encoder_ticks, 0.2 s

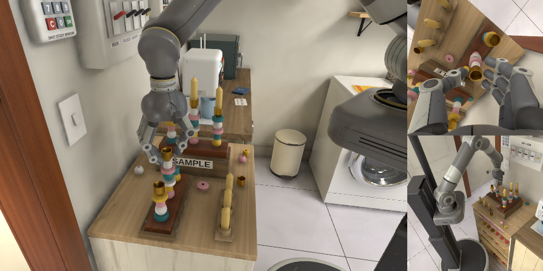R joints -35 40 15 99 -28 51 -27, 453 411 193, 0 0 -100, 32 95 0, 37, tips 0 -31 175, 30 29 178, 0 29 178, -30 28 178. Torso joints 892. Base. Camera -44 728 564, 65 -59 -48, -66 -75 2
1654,2503,2224,3169,1730,2626,1737,37,0,-31,175,30,29,178,0,29,178,-30,28,178,892,0,0,2048

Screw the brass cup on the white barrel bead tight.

1703,2514,2288,3169,1665,2636,1484,37,0,-31,175,30,28,178,0,30,178,-30,28,178,892,0,0,2048
